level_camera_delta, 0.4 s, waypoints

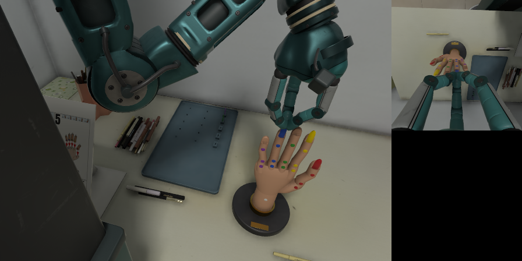R 165 264 322, -1 100 -5, -73 3 68, 0, tips 0 -6 152, 4 3 152, -3 2 151. Base. Camera 553, 2 67 74, 100 -3 0

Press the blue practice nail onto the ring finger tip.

R500513501500500502500t500505498i493496496m506496497 B500500500
